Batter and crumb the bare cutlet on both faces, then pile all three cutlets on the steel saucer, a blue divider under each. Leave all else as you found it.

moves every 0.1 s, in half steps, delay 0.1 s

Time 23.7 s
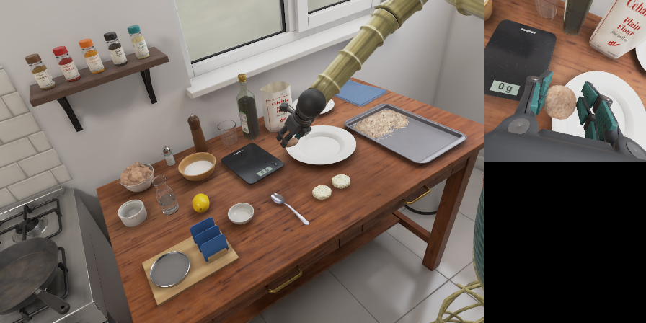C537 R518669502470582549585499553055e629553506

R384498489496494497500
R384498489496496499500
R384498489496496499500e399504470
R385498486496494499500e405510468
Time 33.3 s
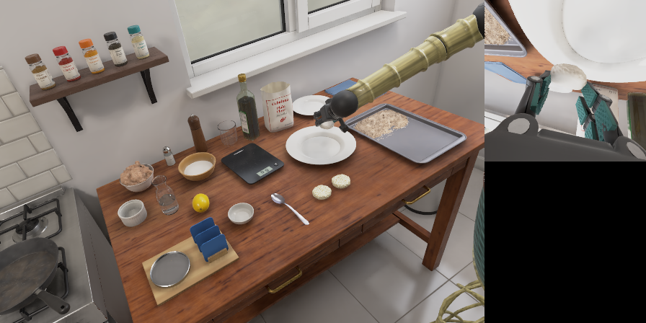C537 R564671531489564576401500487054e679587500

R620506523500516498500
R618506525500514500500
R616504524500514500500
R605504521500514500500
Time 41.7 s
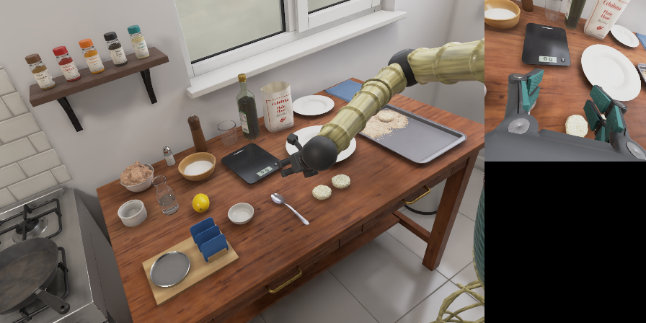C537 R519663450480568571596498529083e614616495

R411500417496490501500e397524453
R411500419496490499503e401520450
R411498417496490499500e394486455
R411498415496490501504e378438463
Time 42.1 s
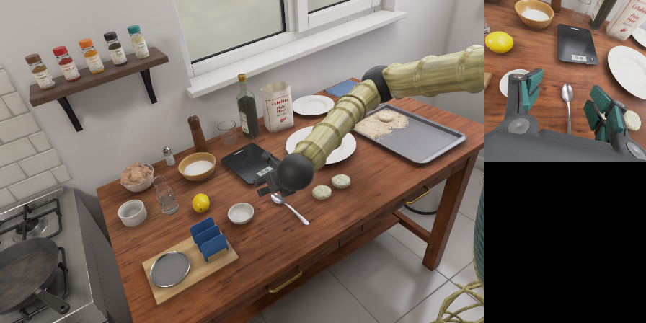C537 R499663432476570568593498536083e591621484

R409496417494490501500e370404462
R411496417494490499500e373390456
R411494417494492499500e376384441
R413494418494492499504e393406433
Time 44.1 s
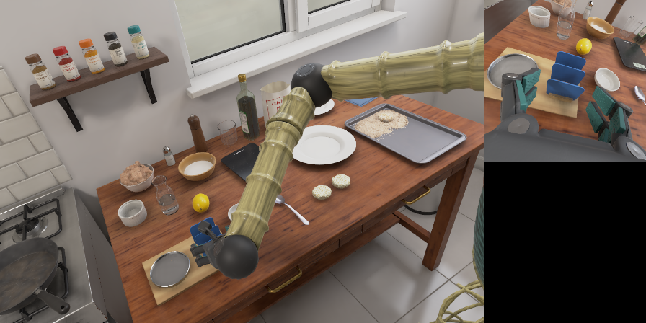C537 R457672389461560570587499549091e535597447

R507524491513500506500
R503510496
hold
R500500500500500502500
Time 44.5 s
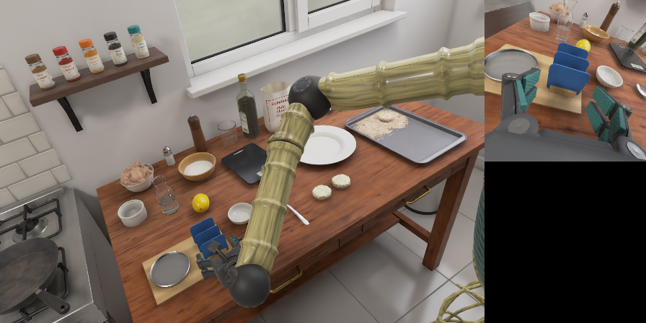C537 R459679387458550576587499549091e532601441

hold
hold
hold
hold
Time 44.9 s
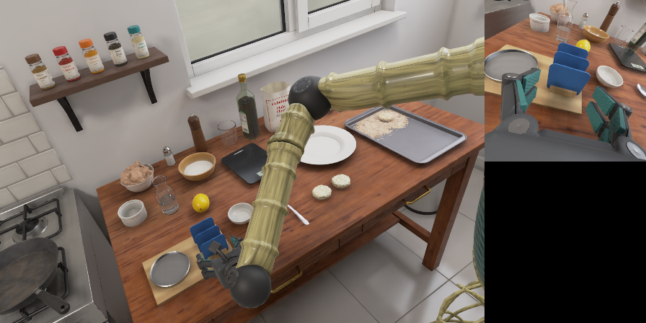C537 R459679387458550576587500549091e532601441

R502500500
hold
hold
hold
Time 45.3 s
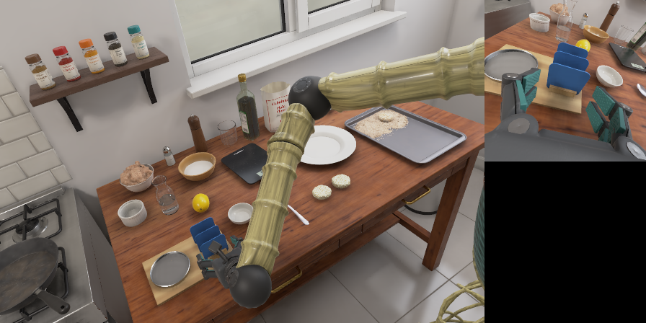C537 R459679387458550576587500549091e532601441

R499502506
R496506515500500500497
R490510519
R489512522500498500496
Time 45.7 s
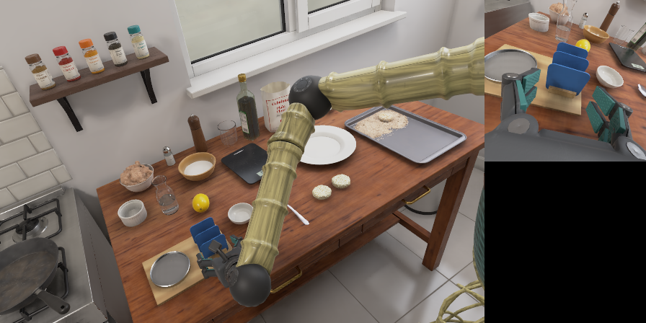C537 R459679388458550576587500549090e533601441

R490510517
R495506511
R499502504
hold
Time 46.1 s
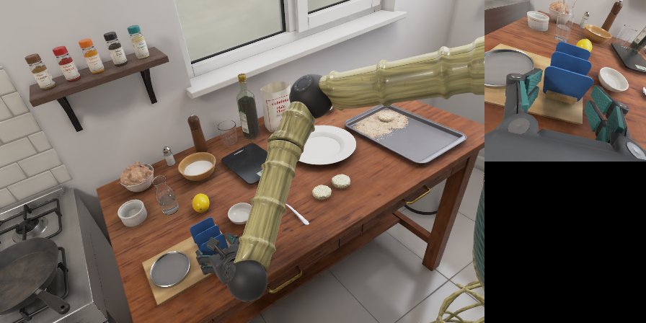C537 R457682392457550575587500549086e533600443

R500500500500500500485
hold
hold
hold
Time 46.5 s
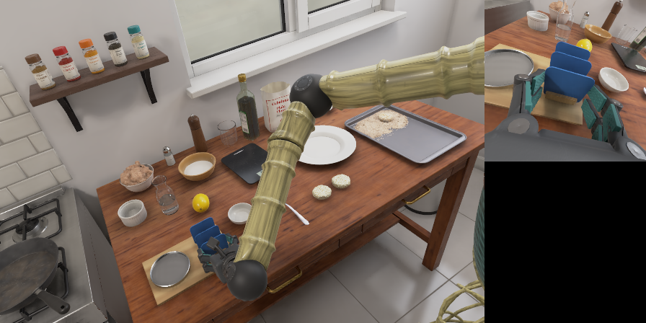C537 R457682392457550575587500549075e533600443

R500498500500500500493
R500492500500500500504
R500480500e503494508
R500464500e501486510
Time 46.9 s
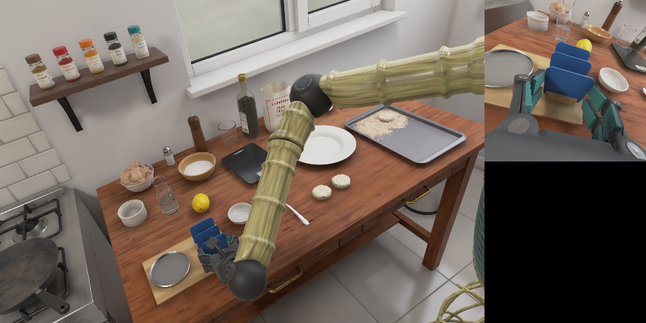C537 R457681392457550575587500549075e533600443

R500454500e499476510
R500460498
R500474498
R500488500
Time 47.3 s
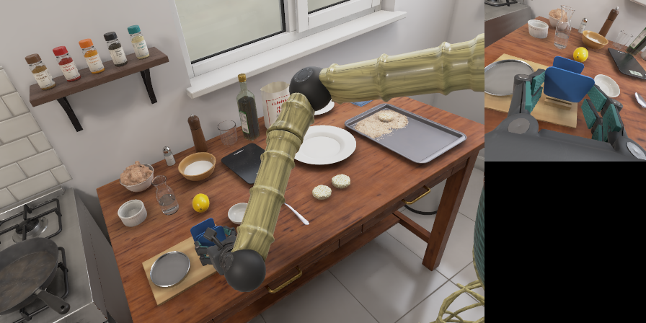C537 R457673392457550575587500550075e534596445

hold
hold
hold
R492498497494500497500
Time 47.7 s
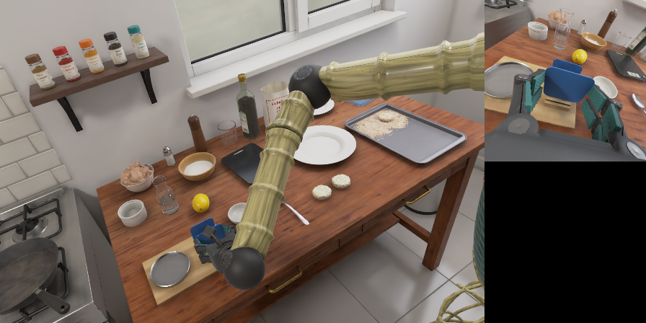C537 R457671392457550575587500549075e533595445

R481498492485500492500
R468498490472500485500
R456500485463500478500
R447498482457500475500e509512509
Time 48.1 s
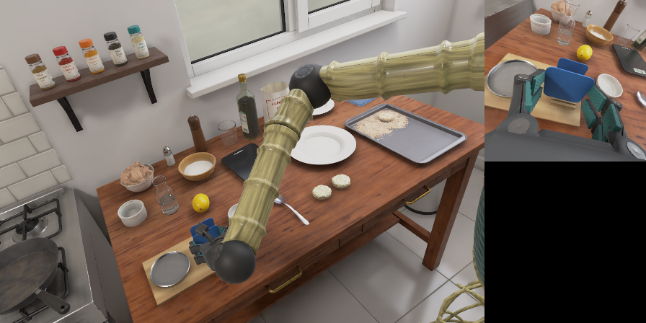C537 R453671391461560570587500549075e534595446

R445498479452498474500e509518507
R445502481453498476500e506518501
R446504485453500476500e501518494
R448512490453500476500e501524490
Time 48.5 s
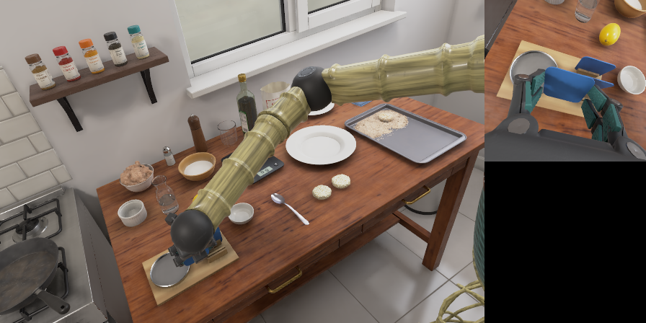C537 R441671387475586545587499549075e535598447

R449520496453498476500e500532484
R452526502453498476500e497534476
R454526504453500476500e489534463
R456528504457500477500e484532452
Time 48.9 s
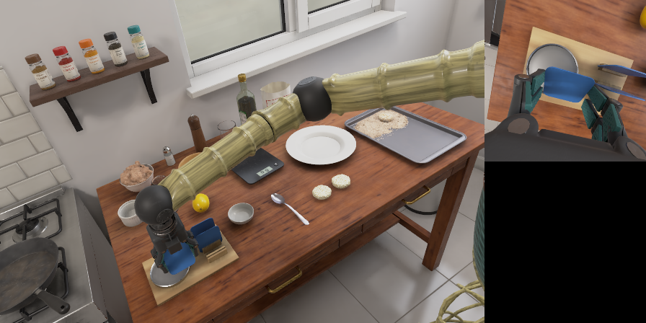C537 R430675386494599512587499549075e534604442

R462528503463500480500
R476530501476500487500
R488528502487500494500
R496520501
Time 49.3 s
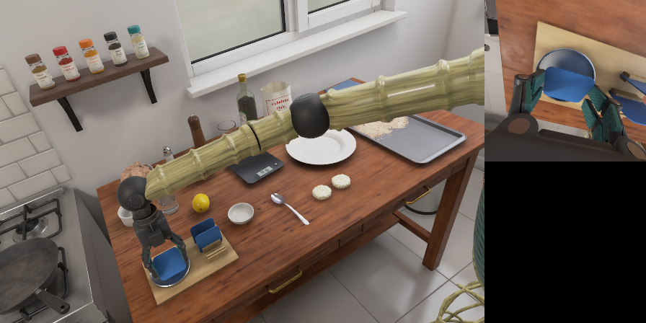C537 R422681386509598485587500549075e530609431

R500512500500500500513
hold
hold
hold
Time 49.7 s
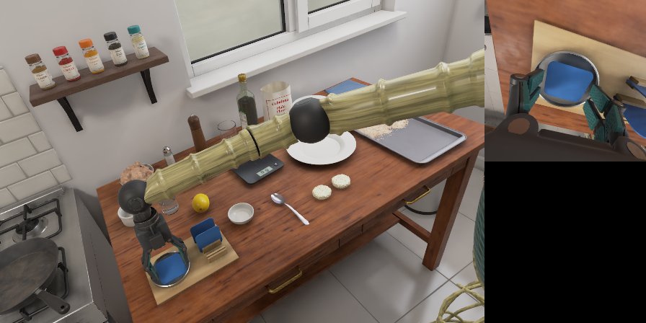C537 R422685387510598483587500549087e530610429

hold
hold
R500486498
R500468500500500500503
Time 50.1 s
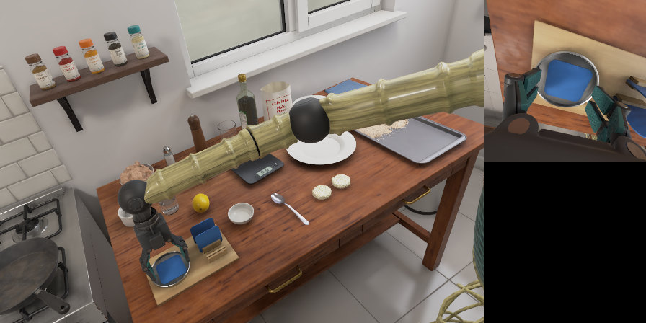C537 R421684387510598483587500549088e530610429

R506444503
R517428508
R536420518500500502500
R556422529502500502500e541482582
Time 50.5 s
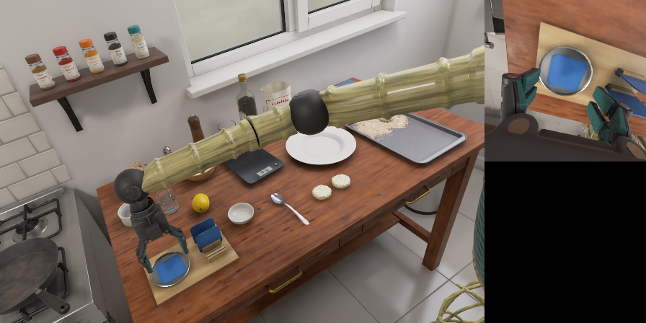C537 R423674387510598483587500549091e531606435

R578442541502500500500
R589464547502500500500
R597486552504500499500
R604500553504500499500e581512586
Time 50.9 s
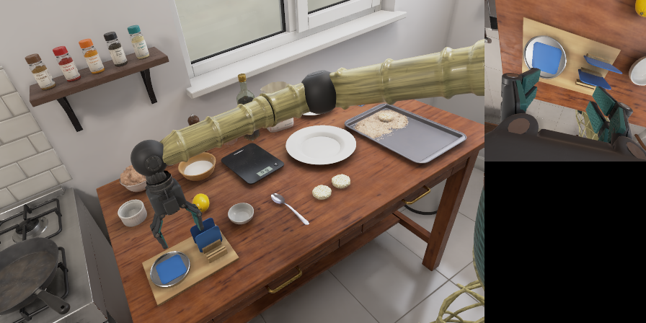C537 R438661395507599485587501549091e543603455

R606506553504500499500e587514582
R606508553502500500500e588508578
R604508555502500500500e592506573
R606510555504500499500e593504567
